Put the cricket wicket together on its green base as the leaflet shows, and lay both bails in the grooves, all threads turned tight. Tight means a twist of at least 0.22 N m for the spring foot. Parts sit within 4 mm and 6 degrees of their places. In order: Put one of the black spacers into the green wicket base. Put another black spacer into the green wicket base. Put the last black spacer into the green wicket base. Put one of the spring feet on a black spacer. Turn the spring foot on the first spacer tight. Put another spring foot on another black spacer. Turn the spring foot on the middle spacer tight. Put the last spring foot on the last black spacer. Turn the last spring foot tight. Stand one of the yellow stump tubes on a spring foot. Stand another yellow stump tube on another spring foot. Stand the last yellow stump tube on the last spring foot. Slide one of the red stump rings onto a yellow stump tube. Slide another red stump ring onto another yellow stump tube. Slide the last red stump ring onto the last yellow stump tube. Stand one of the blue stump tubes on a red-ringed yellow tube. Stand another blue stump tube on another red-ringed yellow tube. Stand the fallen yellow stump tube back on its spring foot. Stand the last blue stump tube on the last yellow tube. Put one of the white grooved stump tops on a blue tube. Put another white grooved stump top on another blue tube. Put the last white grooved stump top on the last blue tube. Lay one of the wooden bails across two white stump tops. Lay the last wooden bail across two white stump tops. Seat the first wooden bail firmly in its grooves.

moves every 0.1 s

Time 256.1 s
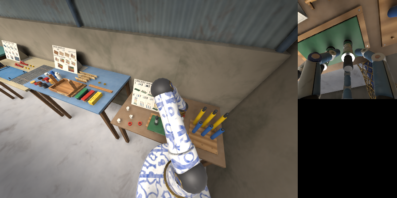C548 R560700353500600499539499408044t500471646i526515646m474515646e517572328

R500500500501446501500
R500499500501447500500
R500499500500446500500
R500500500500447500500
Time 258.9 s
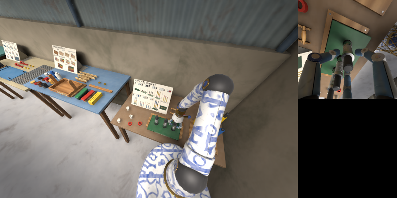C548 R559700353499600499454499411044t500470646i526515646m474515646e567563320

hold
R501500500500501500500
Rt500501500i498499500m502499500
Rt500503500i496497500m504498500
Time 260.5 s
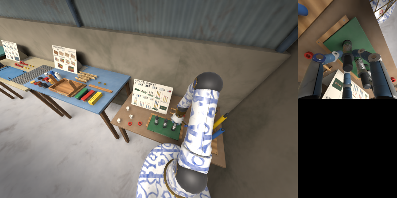C549 R560700353499600499400499506028t500478646i520510646m482510646e557562322

R499499500499556499500i472487483
R499499500499555500500t500521489
R499499500500555500500
R499499500500555499500
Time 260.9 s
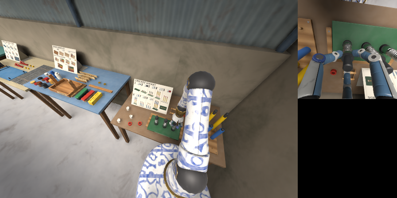C548 R560700353499600499436500577027t500478646i520510646m481509646e551562324

R499499500500556500500e479501503
R499499500500555500500
R499499501499555500500
R498499501499556500500
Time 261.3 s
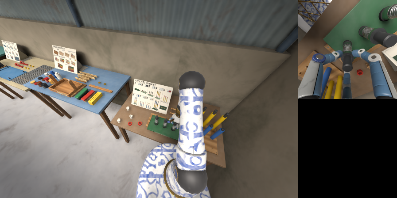C548 R560700353499600499513501599027t500478646i520510646m481509646e543563326

R498499501500555500500i473486484
R499499501500555499500
R499499501499555500500
R499499501499555500500
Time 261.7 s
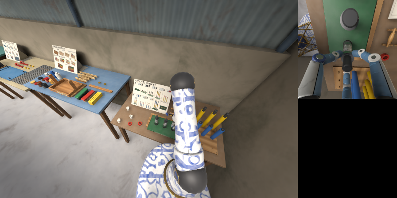C548 R560700352500600499581501559027t500478646i519510646m481509646e535565327

R499499501500556500500
R499499501500556500500
R499499501499556500500
R499499501499555500500i475485484m527486483
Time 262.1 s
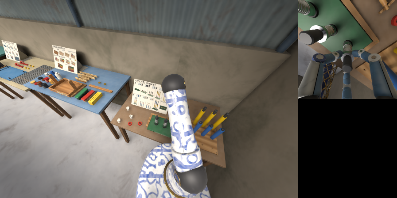C548 R560700352499600499598500480027t500479646i519511646m481509646e527568328

R500499501500555500500e478510502
R500499501500555500500
R500499501499551500500
R500499501499533500500
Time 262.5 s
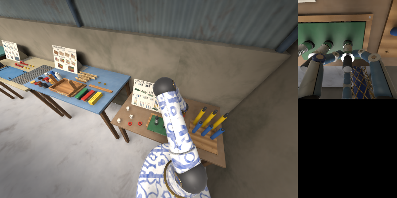C548 R561700352499600499554500416027t500479646i520510646m481510646e519572329

R500499501500512500500
R500499501500502500500
hold
hold
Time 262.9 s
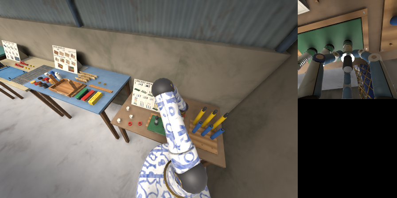C548 R560700352500600499544499410027t500479646i520510646m481510646e518573329

R500499501500518500500
R500499501500535500500
R500499501500527500500
R501499501500510500500
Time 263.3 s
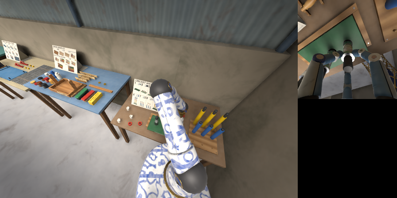C548 R560700353500600499513499401027t500479646i521510646m483512646e516574329

Rt500519490i472486483m525483483
hold
R501499500500502500500
R501499500500517500500
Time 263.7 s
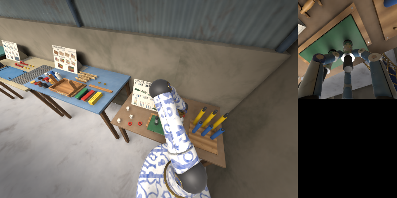C548 R560700353500600499510499400027t500479646i521509646m482511646e515574329

R501499500500530500500i471487483m524482482e491506500
R501499500500524500500
hold
Ri469491484m522478483
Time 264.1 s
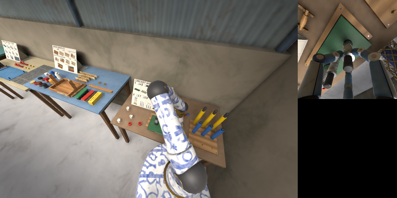C548 R560700353500600499480499402027t500479645i522507646m484514645e513576329

hold
R501499500499502500500i468492484m521476483
R501499500499514500500
R500499500500524500500i468493483
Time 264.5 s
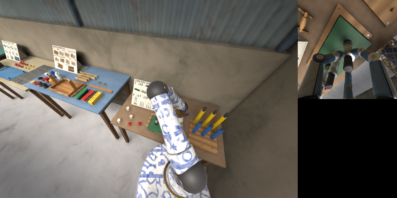C548 R560700353500600499472499404027t500479645i522507646m484513646e512577329

R500499500500519500500i467494483m521475482
hold
Ri466496483m519473482
hold
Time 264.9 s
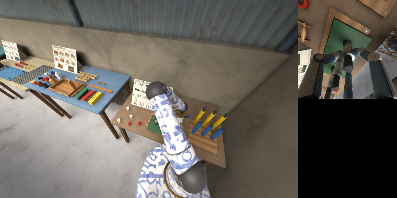C548 R560700353500600499457499410028t500479645i522506646m484514646e511577329

Rt500514493i474494487m518480486
R500498500t500505498i491499497m506493497
Rt500499500i501500500m499500500
Rt500499500i501501500m499500500
R500498499t500498500i501501500m498500500
Rt500498500i501501500m498500500
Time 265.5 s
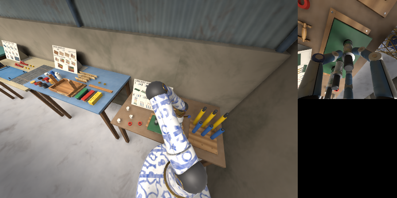C548 R561700353500600499456499410033t500477646i525507646m482516646e511577329

Rt500494500i503504500m494502500
Rt500488500i507509500m488503500
Rt500486501i509510500m486504500
Ri507508500m489503500
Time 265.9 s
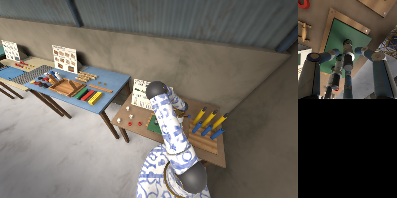C548 R560700353500600499456499410051t500466646i531514647m472518646e511577329

Ri504505500
Rt500498500
R500496500
R500487500t500499500i500501500m499500500
